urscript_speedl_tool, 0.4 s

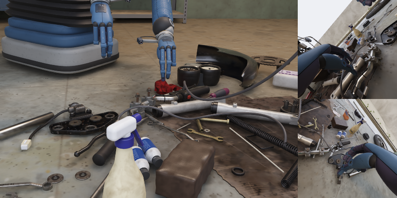R -135 223 992, -1 100 9, 14 9 -99, 40, tips 15 14 144, 23 69 142, 6 69 142, -9 31 71. L 65 326 1064, 4 90 -44, -9 44 89, 35, tips 15 -16 145, 24 -66 142, 7 -66 142, -9 -31 69. Camera 442, 1 37 93, 100 -3 0

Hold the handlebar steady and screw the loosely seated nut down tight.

speedl(in_tool([-0.001, 0.000, 0.000, 0.00, -0.01, -0.01]), a=5) # right
rq_move(168) # right
set_thumb([0.000, 0.000, 0.000]) # right
set_index([0.000, 0.000, 0.000]) # right
set_middle([0.000, 0.000, 0.000]) # right
set_ring([0.000, 0.000, 0.000]) # right
speedl(in_tool([0.034, 0.067, -0.183, 0.00, 0.00, 0.00]), a=5) # left
rq_move(178) # left
set_thumb([0.000, 0.000, 0.000]) # left
set_index([0.000, 0.000, 0.000]) # left
set_middle([0.000, 0.000, 0.000]) # left
set_ring([0.000, 0.000, 0.000]) # left
